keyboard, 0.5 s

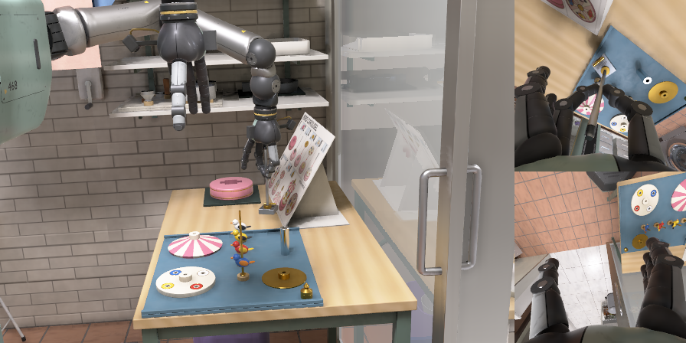R -125 148 916, 0 100 0, 4 0 100, 126, tips 0 -75 145, 23 74 147, 0 74 147, -23 74 147. L 5 397 1417, -3 100 7, 51 8 -86, 2, tips 0 11 144, 23 -79 145, 0 -8 146, -23 -78 145. Base. Camera 591, -1 27 96, 100 4 0

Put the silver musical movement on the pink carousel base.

R> w1 L> a36 r1 w118 q6 x2
